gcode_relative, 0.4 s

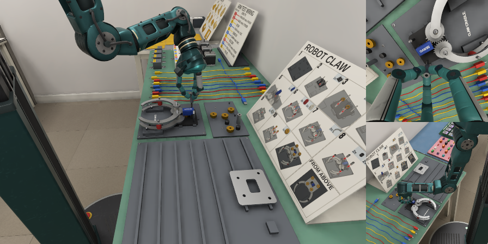R 407 -22 79, 2 -1 -100, -2 100 -1, 8, tips 0 -13 152, 11 6 153, -11 6 153. Base. Camera 17 -581 446, 43 69 -58, 84 -54 -2

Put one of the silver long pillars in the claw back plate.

G91 G1 X-0.3 Y0.2 Z-9.7 A-0.2 B-0.7 C0.0 S0.0
